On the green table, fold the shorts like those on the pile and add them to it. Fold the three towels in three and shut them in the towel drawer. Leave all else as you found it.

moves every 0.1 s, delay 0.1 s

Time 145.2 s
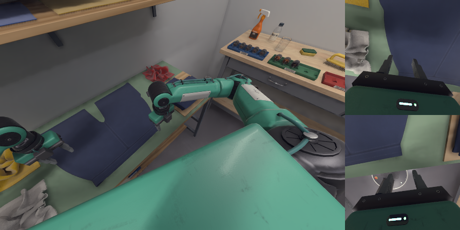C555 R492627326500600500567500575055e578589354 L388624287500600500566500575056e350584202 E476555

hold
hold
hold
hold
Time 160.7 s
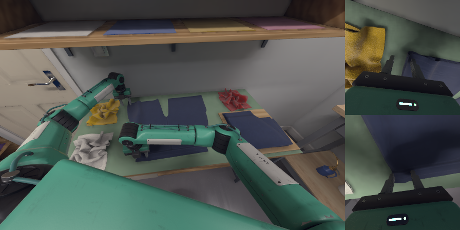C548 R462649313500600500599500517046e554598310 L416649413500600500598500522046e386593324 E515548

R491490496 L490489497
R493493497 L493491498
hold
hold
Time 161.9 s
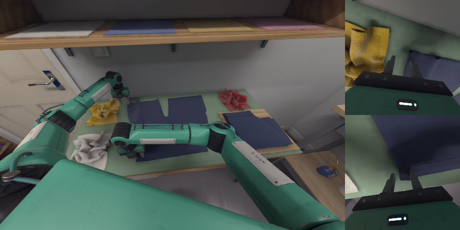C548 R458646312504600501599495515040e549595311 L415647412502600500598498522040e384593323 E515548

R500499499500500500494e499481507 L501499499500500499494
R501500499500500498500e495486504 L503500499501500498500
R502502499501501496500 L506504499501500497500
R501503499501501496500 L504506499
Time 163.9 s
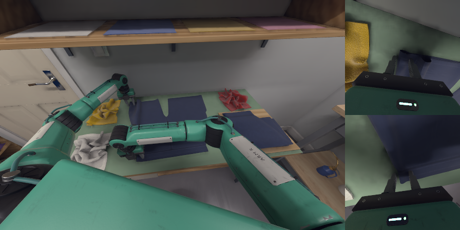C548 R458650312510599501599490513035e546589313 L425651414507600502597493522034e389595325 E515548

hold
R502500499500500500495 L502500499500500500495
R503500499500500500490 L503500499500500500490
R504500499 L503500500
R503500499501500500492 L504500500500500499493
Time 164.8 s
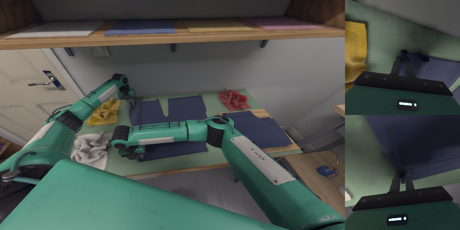C548 R460651312510599502599490513014e547589313 L426651414508600502597492522014e389595326 E515548

R504500499 L504500500
R504500500500500500497 L504500500501500499494
R504500500 L504500500501500499494
L502501500
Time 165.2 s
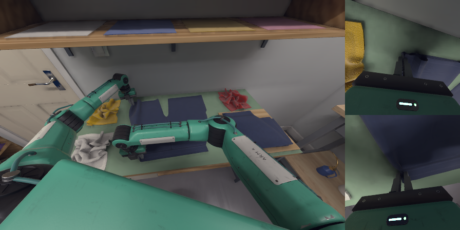C548 R461650312510599502599490513009e549589314 L427651415509600502597490522003e390596326 E515548

R504500499 L503501500
L504501500
R504501500
L503501499500500499500
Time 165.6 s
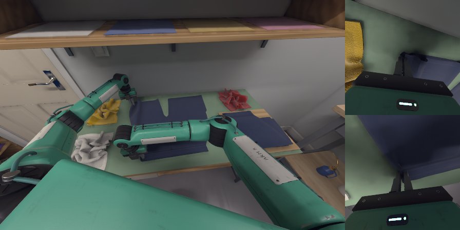C548 R462650312510599502599490513009e550589314 L428651415509600502597490522003e390596326 E515548

R502500499 L502501499
hold
hold
R502495499 L501490499501500500500
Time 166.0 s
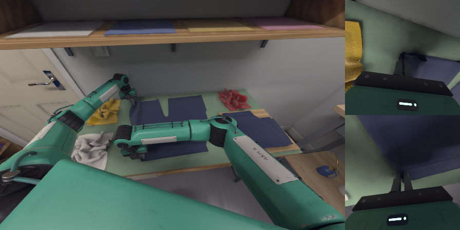C548 R462650313510600502599490513009e550589314 L428651415510599502597490522003e390596326 E515548

R502490499 L501480499502500500500
R502487499500500501500 L500473499502500500500
R502486499 L500473497502500500500
R503485499500499502500 L501474498502500500500
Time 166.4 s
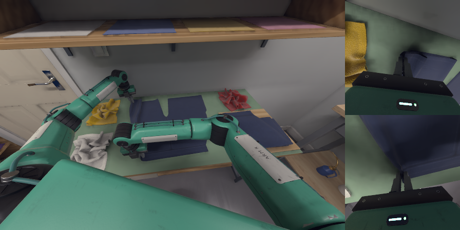C548 R463647312509600501599491513009e551588314 L428643415510599504597489521003e388594325 E515548

R503486499 L500475499502500501500
R504486500 L500476499
R505485500500499501500e505491503 L501477499502500500500e497490503
R506485499500499502500e508490504 L504478500503500502500
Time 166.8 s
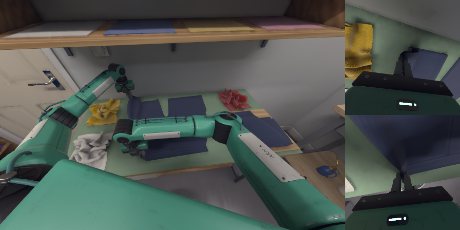C548 R464641313508600502599492514009e553586315 L428633414509599507597490521003e386591325 E515548

R507484499499500502500e510494503 L508478501503501504500
R508484500499500502500 L516480501503501504500
R510484501500499502500 L522480502503501504500
R511484501500499503500 L528481503503501504500
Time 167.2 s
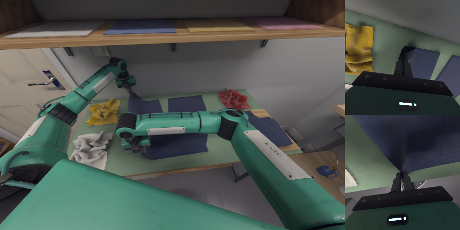C548 R467634313505600501599495515009e557582316 L433624415504599511598493520003e387587327 E515548

R512484501 L532481503504500504500
R513483501499500502500 L536482503504501504500
R513484501499499502500 L535483503503501504500
R509490500 L523489502502500503500
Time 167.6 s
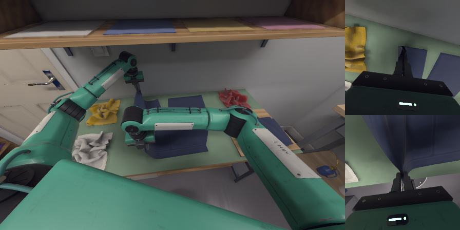C548 R472627314501600500599499516009e563580317 L446617417499599516598498518003e394586333 E515548

hold
hold
L499498499
R501499499
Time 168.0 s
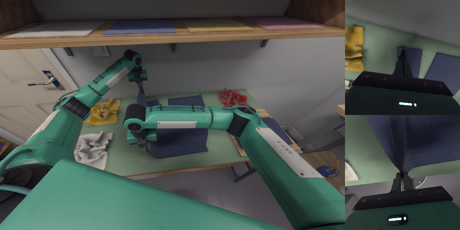C548 R473626314500600500599500517009e565580318 L450615418497598517598500519003e398585336 E515548

hold
R502499499
R501499499 L501498499
R501499499
hold
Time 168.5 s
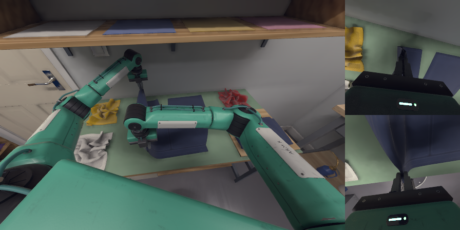C548 R473626315501600500599500517009e566580318 L450615418497598517598500519003e398585336 E515548

hold
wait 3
B501497500
B504489500
B509477500
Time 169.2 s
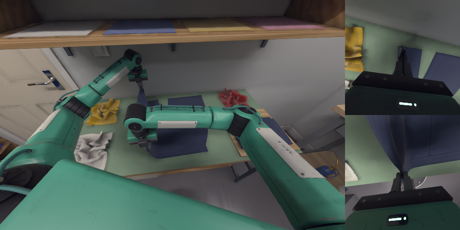C548 R474626315501600500599499517009e566580318 L450615418497598517598500519003e399585336 E515548

B514465500
B518455499
B521448499
B523442499
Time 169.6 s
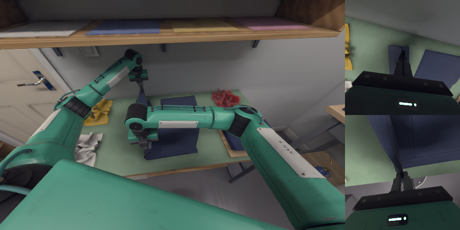C548 R474626315501600500599499517009e564580317 L451615418497598517598500519003e396585336 E515548

B524441500
B524441500
B522445499
B520449499
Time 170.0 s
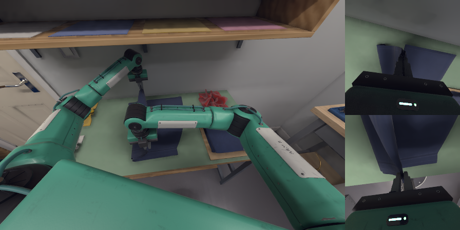C548 R473626315500600500599500517009e562580317 L450615418497598517598500519003e395585335 E515548

B517458499
B512468499
B507480500
R498499498501500500500
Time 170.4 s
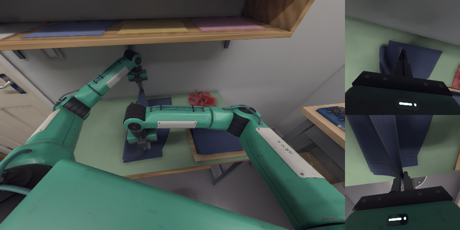C548 R473626314500600500599500517009e563579317 L449615418497598517598500519003e395585335 E515548

hold
R499499500500500500500
R501499500
R503499499
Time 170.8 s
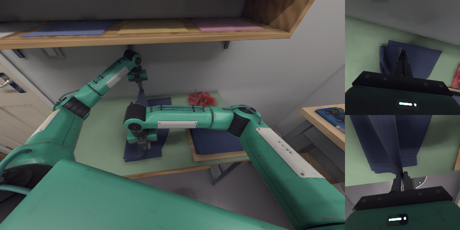C548 R473626315500600500599500517009e566579318 L450615418497599517598500519003e399585336 E515548

hold
hold
hold
hold
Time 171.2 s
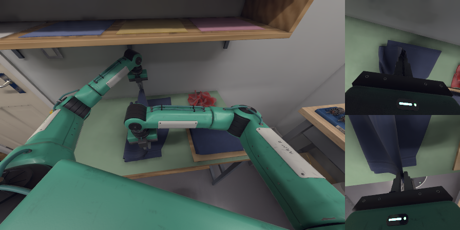C548 R473626315500600500599500517009e566580318 L450615418497598517598500519003e398585336 E515548

hold
hold
hold
R501499499
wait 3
R502500499500500503500 L513500501500500503500
R504502500499500506500 L526503504500500506500
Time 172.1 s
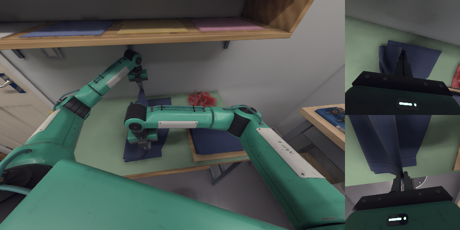C548 R473626315500600500599500517009e566580318 L450615418497598517598500519003e398585336 E515548

R506504501499500507500 L533505506500500507500
R506505501499500507500 L530506505500499507500
R504505500499500507500 L528507505500499507500
R504506500499500507500 L526509504500499507500
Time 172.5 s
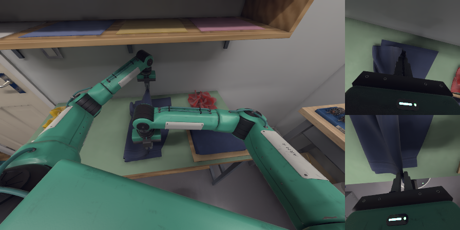C548 R475628315491600499598509517009e572583316 L461618421488598516598509519003e410585341 E515548

R505507500499499507500 L526510504500500507500
R506508501499499507500 L525511504500500507500
R506508501499500507500 L524512504501500507500
R505509500499500507500 L523512504501500507500
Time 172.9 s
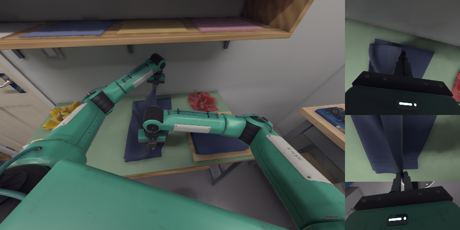C548 R477631316481598497597520517009e579589314 L472622423478596515596519520003e423585345 E515548

R505509501499500508500 L522513503500500508500
R506510501499500508500 L521515503499500508500
R506512501498500509500 L521517503500500507500
R506513501498500509500 L520520503500500507500
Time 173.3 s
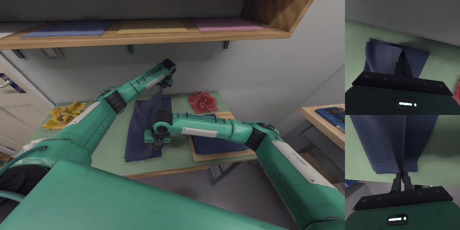C548 R479635317470595495594530516009e587595310 L481629425467593515593530520003e437585347 E515548

R506514501499500509500 L518522503500500508500
R506515501499500509500 L517523502499500507500
R506517501499500509500 L517525502499501507500
R506516501499500508500 L515524502500501507500
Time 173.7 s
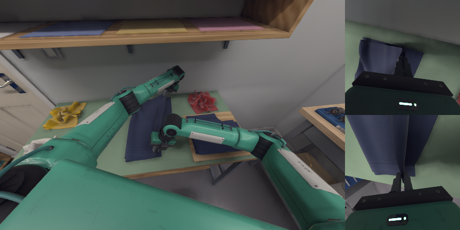C548 R481642318458590493589543516009e595603304 L489639427457589513590540520003e453585347 E515548

R504510500499500505500 L510515500
hold
hold
hold
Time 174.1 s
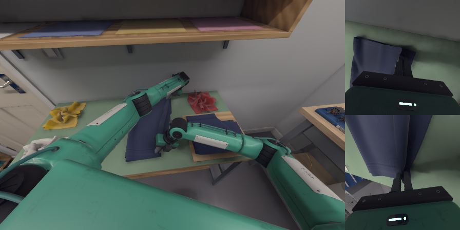C548 R482646319451586491585550515009e598607299 L493646428451586513587546519003e465586345 E515548

hold
hold
hold
R499500499 L498499498
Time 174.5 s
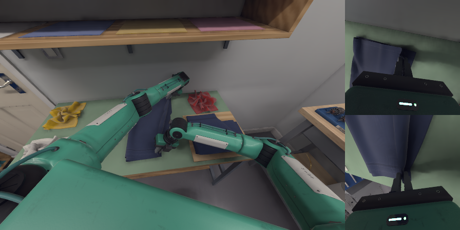C548 R482646319451587491585550515009e598607299 L493646428452587514587546519003e465586345 E515548

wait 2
R500499499
hold
L500498498
hold
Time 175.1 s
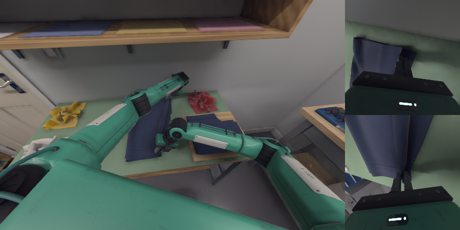C548 R482647319451587491585550515009e598607299 L493646428452587514587545519003e464586345 E515548

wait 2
R501500499501500498500 L500499498500500499506
R501500499501500495506 L501500498500501497512
R501500499501500494500 L501501498501501495500
R501500500501500494507 L500501498501501495507
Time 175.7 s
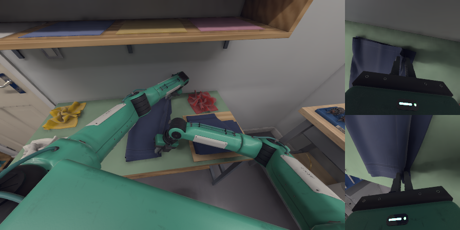C548 R482647319454588492587547515015e597606300 L493646428454587514588544518015e463586345 E515548

R501501499501500494500 L501500499500501496500
R502500499501500493500 L503500499500501495500
R504500500502500492500 L504500499501501493500e490500501
R506500500502500490500e492486511 L505500499501502491500
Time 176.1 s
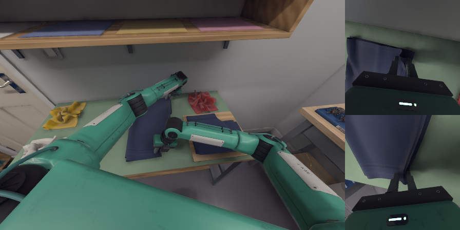C548 R483647319462592493591538516022e594604303 L494647428460590515591537517022e459588346 E515548

R509501500502500489500 L508499500501502490500
R511500501502500490500 L511500499501502489500
R513500501502500490500 L512500499501502489500
R514500501501500489500 L512500499501502490500
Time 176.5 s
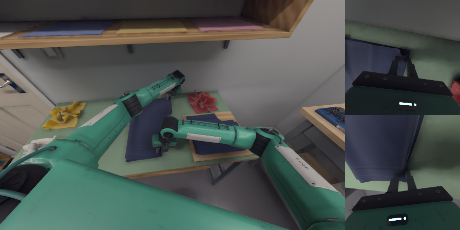C548 R486648319476597496596524517022e591598307 L497647428474595517596524515022e453589346 E515548

R514500501501500489500 L512499500502502490500
R513498500502500490504 L511498500502502490504
R511494499502498493500 L509494498501502492500
R510488498501496495504 L507489495500502495504
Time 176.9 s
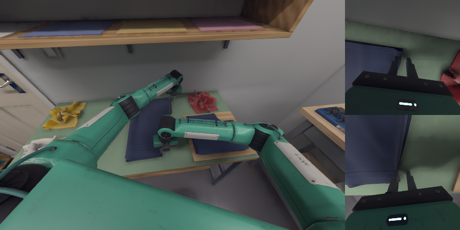C548 R492648320491600498598509517026e589593310 L502647429489597520599509513025e449591345 E515548

R510480497501495496500 L507480492500501497500
R509473497501495497503 L507472490500500497504
R509467496500496497500 L506466488501500497500
R508465495500496497500 L505465488501501497500
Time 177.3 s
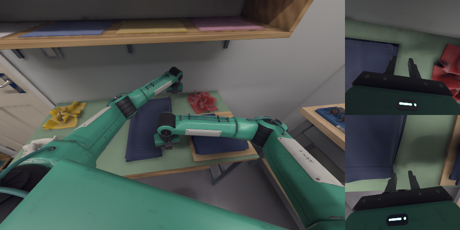C548 R496640319497600500597503524033e590588312 L505640426495598520599503511033e445591346 E515548

R505477496 L503478492
L501491497
R501500499500500500500
L501499499
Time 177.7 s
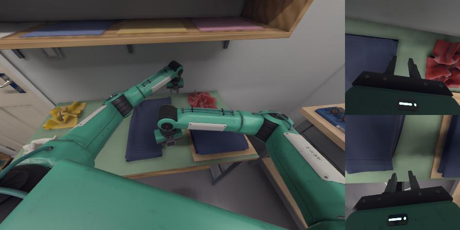C548 R498631319500600500596500527033e591582314 L506631424498598521599500510033e442590346 E515548

hold
B500501509
B500502524
B500504540
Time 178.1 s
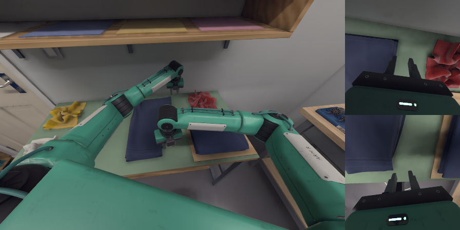C548 R498631318500600500596500527033e590582314 L506631423498598521599500510033e442590346 E515548

B499506553
B499507563
R499499499 B499507568
B499507568
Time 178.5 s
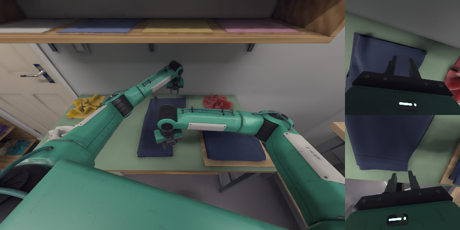C548 R498631318500600500596500527033e590583313 L506631423498598521599500510033e442590346 E515548

B499507565
B499506556
B500505542
B500503526
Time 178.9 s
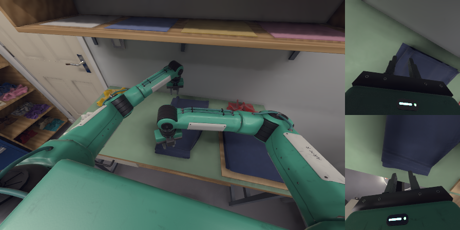C548 R498631318500600500596500527033e591582313 L507631423498598521599500510033e442590346 E515548

hold
hold
hold
hold
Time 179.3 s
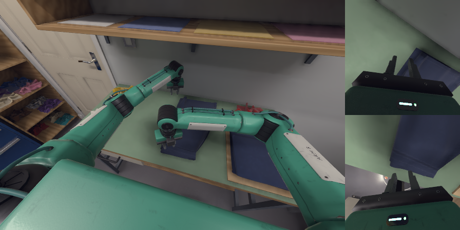C548 R499631319500600500596500527033e591582313 L507631423498598521599500510033e442590346 E515548

hold
hold
hold
hold
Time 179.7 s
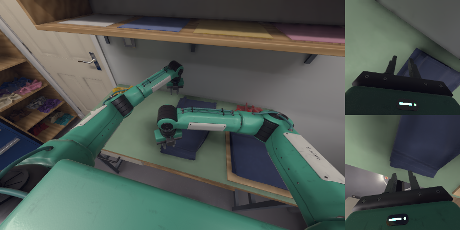C548 R498631319500600500596500527033e591582313 L506631423498598521599500510033e442590346 E515548

E489503
E466509
E444515
E440516
